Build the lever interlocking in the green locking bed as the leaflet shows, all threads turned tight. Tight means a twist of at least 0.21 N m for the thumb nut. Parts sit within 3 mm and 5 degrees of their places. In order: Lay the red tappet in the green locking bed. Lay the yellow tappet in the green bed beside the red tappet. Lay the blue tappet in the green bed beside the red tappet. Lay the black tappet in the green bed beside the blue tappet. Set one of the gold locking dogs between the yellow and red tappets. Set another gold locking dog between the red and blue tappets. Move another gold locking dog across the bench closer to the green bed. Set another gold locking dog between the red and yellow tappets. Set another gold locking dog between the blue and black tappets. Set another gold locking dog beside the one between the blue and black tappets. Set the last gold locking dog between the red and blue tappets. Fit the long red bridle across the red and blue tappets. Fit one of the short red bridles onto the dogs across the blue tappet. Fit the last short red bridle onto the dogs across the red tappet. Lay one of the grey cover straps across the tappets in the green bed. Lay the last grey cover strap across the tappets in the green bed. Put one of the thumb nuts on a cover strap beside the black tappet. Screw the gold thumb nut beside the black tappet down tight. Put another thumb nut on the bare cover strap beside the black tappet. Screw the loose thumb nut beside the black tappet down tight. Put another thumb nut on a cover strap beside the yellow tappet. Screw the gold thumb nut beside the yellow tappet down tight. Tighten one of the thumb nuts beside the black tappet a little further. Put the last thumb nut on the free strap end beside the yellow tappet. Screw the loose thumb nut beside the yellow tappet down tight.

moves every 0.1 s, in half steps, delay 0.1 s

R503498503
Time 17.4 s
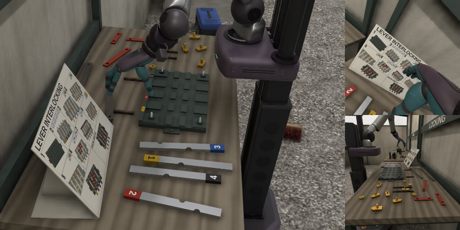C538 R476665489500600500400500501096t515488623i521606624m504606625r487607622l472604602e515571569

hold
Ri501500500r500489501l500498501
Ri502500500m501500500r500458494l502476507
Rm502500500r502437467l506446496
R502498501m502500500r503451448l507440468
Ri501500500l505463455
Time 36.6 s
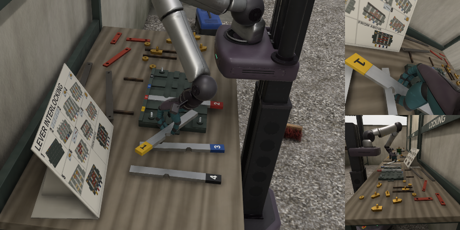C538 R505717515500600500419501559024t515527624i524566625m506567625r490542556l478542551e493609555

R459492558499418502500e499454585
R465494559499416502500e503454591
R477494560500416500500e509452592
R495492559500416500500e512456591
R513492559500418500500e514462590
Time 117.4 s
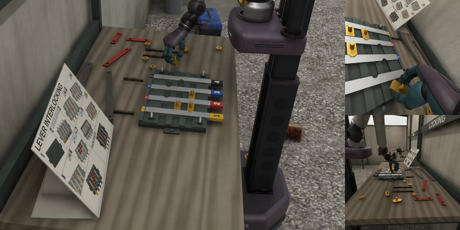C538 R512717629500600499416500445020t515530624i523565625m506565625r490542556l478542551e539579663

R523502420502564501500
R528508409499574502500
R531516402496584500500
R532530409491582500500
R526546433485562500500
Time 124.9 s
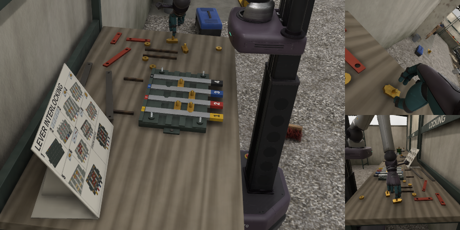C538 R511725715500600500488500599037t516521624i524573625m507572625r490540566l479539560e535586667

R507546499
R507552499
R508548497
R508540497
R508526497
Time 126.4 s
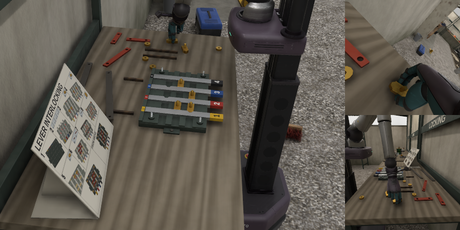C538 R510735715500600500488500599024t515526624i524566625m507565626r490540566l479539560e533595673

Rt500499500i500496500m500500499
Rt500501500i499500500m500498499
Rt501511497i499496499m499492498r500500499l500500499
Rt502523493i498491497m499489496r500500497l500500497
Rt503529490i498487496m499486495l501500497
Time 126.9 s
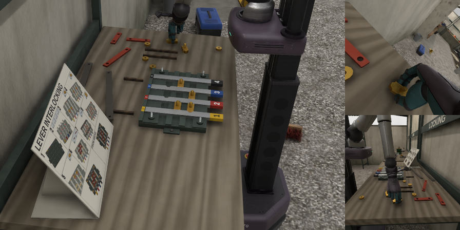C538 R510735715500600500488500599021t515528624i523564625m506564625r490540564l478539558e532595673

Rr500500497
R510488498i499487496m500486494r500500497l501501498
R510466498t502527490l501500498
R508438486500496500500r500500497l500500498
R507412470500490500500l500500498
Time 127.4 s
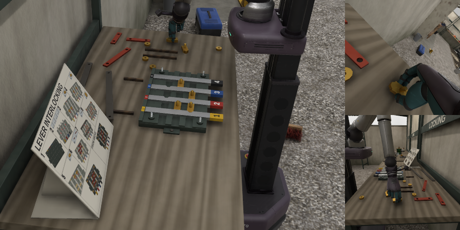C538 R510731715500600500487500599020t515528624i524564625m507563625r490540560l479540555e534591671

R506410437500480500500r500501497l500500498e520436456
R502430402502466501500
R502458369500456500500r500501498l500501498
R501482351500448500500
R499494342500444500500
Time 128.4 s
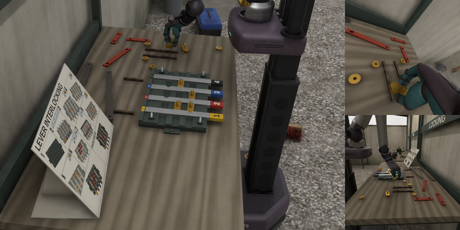C538 R508717666500600500433500574020t515528624i524564625m507563625r490542556l478542551e537578658

R497502336500442500500
R497502336500442500500
R497502336497444501500
R497502336497444501500e469516447
R497508341500446500500e469520442
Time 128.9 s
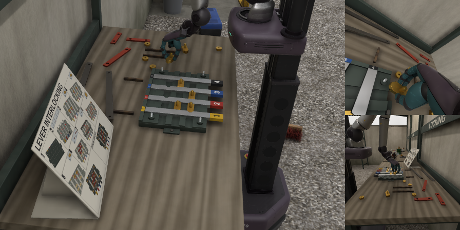C538 R507717630500600500407499537020t515528624i524564625m507563625r490542556l478542551e525581642

R496518347505448498500e466528434
R496534373512458497500e461540432
R497548413519474497500
R500548452519486497500
R503534479
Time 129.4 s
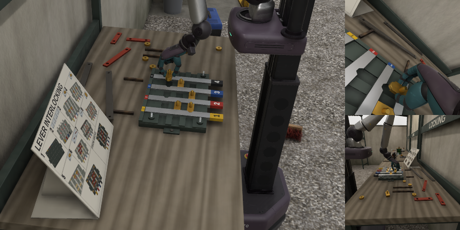C538 R506723607501600509401500510020t515528624i524564625m507563625r490542556l478542551e517590623

hold
hold
hold
hold
hold
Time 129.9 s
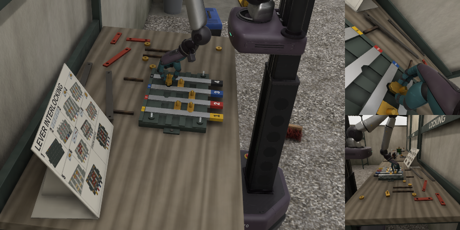C538 R506725607501599512400500509020t515528624i524564625m507563625r490542556l478542551e516592621

hold
R502506495501496498500
R501512494499494497500
R501514492499494497500
R502512490
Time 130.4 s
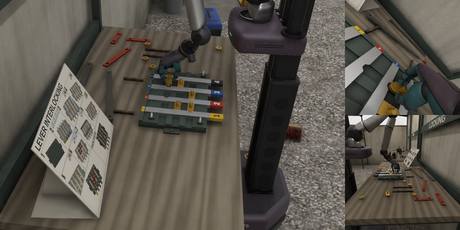C538 R506726606502599511400501507020t515528624i524564625m507563625r490542556l478542551e515593622

R501510492494498499500
R502512496487500501500
R502514501481500503500
R502516501479500502500
R504514500486500502500
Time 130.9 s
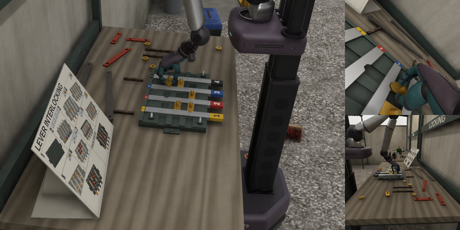C538 R506728606501600504400501506020t515528624i524564625m507563625r490542556l478542551e514595626

hold
hold
hold
hold
Rt500514496i499494498m499492497
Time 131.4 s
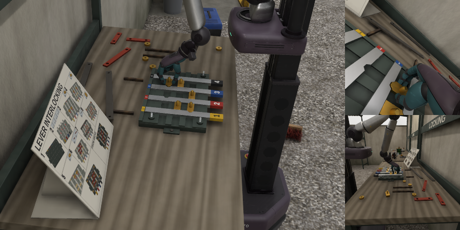C538 R506729607500600499400501506020t515528624i524564625m507563625r490542556l478542551e513598631

Rt500501500i500499500m500499500
Rt500498500i500502500m500502500
Rt500496500i500504500m500504500
Rt500493500i500508500m500509500r500499502l500499501
Ri500509500m500509500r501497503l501497503
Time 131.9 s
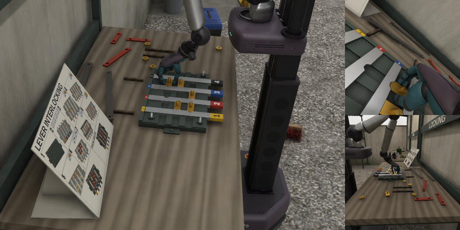C538 R506729607501600499400501506028t515524624i524568625m507568625r490542556l478541551e513598631

Rt500494500i500508500m499508500r500499506l501498505
Ri500505500m499505500r500500504
R502492495r500499503l500500502
R504468495t500503500i500501500m500501500r500500505l500500504
R509446515t501513498i499495499m500495499r500501502l501500502
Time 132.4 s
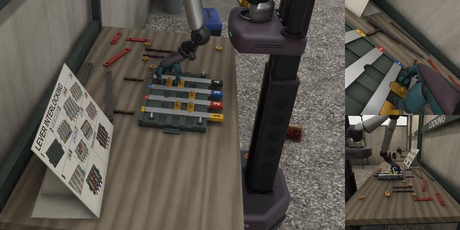C538 R506728607501600499400501506041t515520624i524576625m506576625r490539563l478539557e514596631

R514436548501496503500t501523495i499489499m500489498r500501499l501501499
R522446587501494503500t499497501i500498501m500498501r500500501l500500501
R529468621502492501500r500500502
R536488639500490500500r500500502e582472660
R539500647500490500500r500500501e593484669
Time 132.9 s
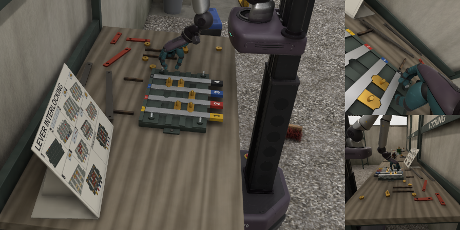C538 R510718625500600500400500501034t515523625i524572626m506572625r490540566l478539559e526583647

R540502650500488500500
R540502650500488500500
R540502650500488500500
R542504650500488500500
R542504650500488500500
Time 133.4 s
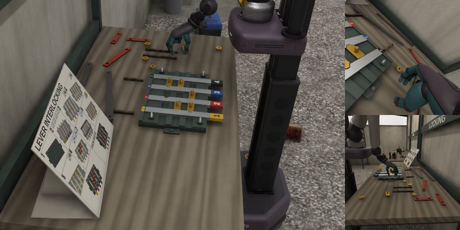C538 R517718653500600499400500494036t514521625i524572626m506572626r490540566l478539559e545580670

R543504649500488500500
R542506646500488500500
R540510645502490501500e611538570
R536524624502492501500e564548557
R527542582e518562552
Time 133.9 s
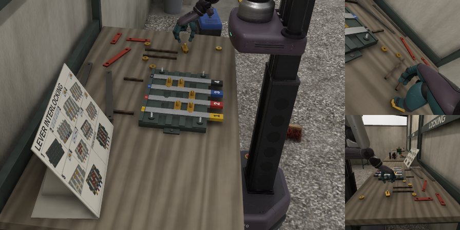C538 R524718685500600500401500486036t514521625i524572626m506572626r490540566l478539559e575580687

R516546538e489562543
R508534510e475548531
R505518498e470530517
Re470520508
hold
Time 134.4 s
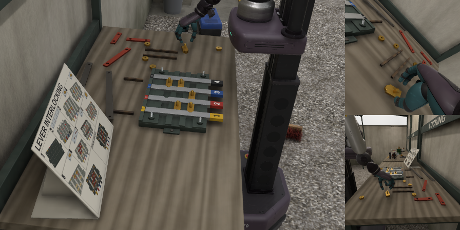C538 R526725694500600499401500484036t514521625i524572626m506572626r490540566l478539559e581587694

R503504493500500500500
hold
hold
hold
R501516494502498501500
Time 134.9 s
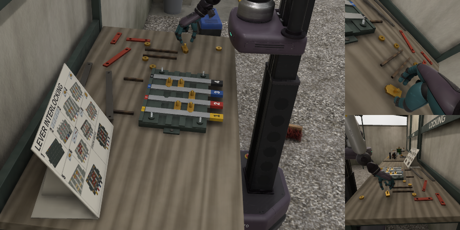C538 R526725694500600499401500484036t514521625i524572626m506572626r490540566l478539559e580587694

R498530495502496501500
R496546494
R499552493500496500500
R501548492
R503540493
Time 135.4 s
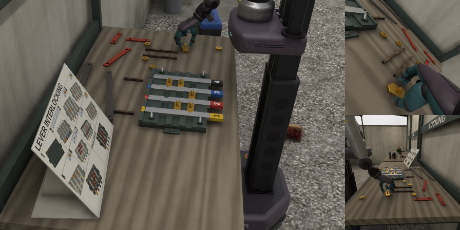C538 R525732694500600500402500482036t514521625i524572626m506572626r490540566l478539559e579594698

R504526491e479540517
Re477532512
R503506493
hold
hold
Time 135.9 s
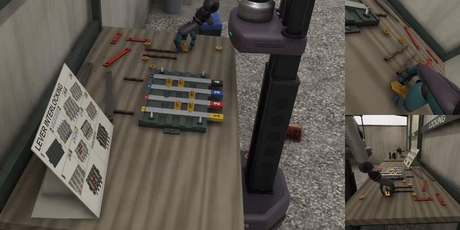C538 R526735694500600500402500482036t514521625i524572626m506572626r490540566l478539559e580597700

hold
Rt501507500i500494500m500495500
hold
Rt500507500i500493500m500494500
Rt500506500i500494500m500494500
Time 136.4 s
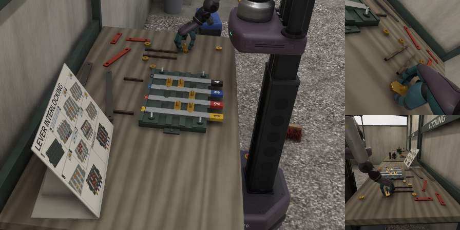C538 R525735694500600500402500482025t515527625i524567626m506567626r490540566l478539559e580597700

Rt500501500i500498500m500494500
Rt501507498i499496499m500497499
Rt502519494i499491497m500494496r500500497l501500498
Rt503529489i498487495m499489494
R503490493t503529488i498486495m499488494r500500497l501501497
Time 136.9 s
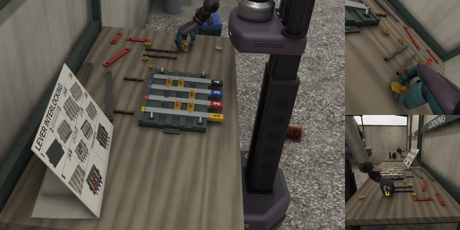C538 R526735694501600500402500482021t515529624i524565626m506565625r490540564l479539558e580598700

R501466492t503529489i498484495m499486495r500500497
R500436480r500500497l501500498
R497412463501502503500r500500497l500500498
R489412432501504503500r500500497l500500498
R483434396499508502500
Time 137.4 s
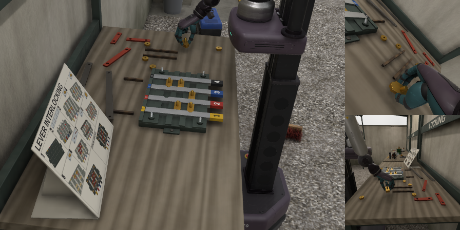C538 R525725691500600500402500482020t515530624i524565626m506565626r490540560l479540554e579589695

R478460369500510500500r500501497l500501498
R473482354500510500500
R471494345500510500500
R471502340500510500500r499501499l500501499
R473504336500510500500
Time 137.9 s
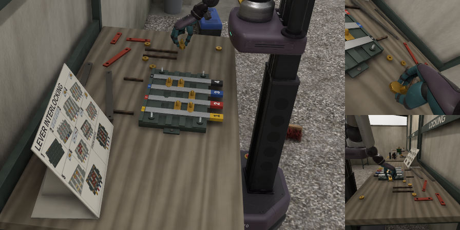C538 R518717662500600500400500490020t515530624i524565626m506565626r490541557l478541552e558578679

R473504336500512500500
R474504339500512500500m500487494r500502499l500500499
R473504336500512500500
R473504336500512500500
R474504335500512500500e421518373
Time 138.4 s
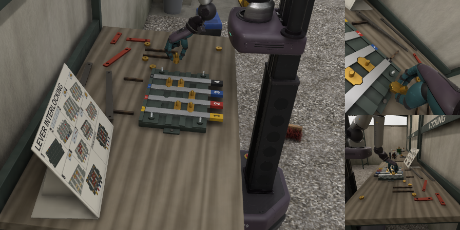C538 R512717630500600500400500498020t515530624i524565626m506565625r490543556l478542551e530582655

R471502336500512500500e444514372
R471502336500512500500e459510376
R472506338502512501500e471512379
R475514346504510500500
R480528368512508499500
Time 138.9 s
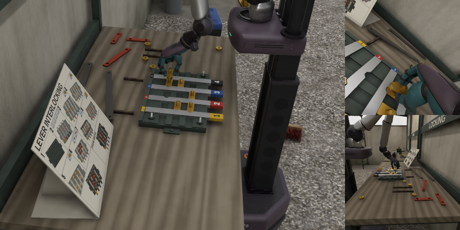C538 R505718598500600502400500506020t515530624i524565626m506565625r490543556l478542551e519586624

R487546407519506497500
R496550446521504498500
R500538476
hold
hold
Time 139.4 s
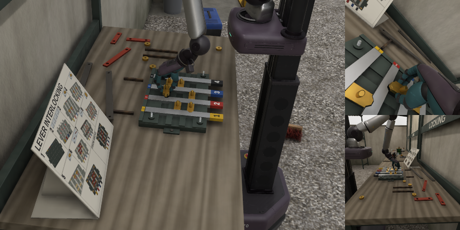C538 R504726586501599512400500509020t515530624i524565626m506565625r490543556l478542551e516594607

hold
hold
R503506497501502498500
R506510496499502497500
R506512496
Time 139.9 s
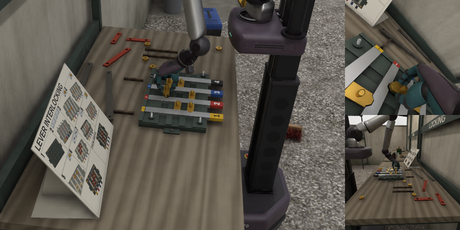C538 R504726587502599512400501509020t515530624i524565626m506565625r490543556l478542551e516594607

R504510495496500498500
R503510497493500501500
R503512499486500502500
R504514502481500503500
R503516503479502502500
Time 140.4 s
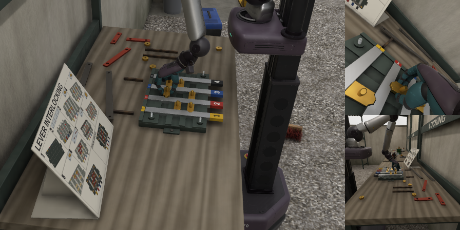C538 R504728587501600505400501509020t515530624i524565626m506565625r490543556l478542551e514597610

R504512502
hold
hold
hold
hold
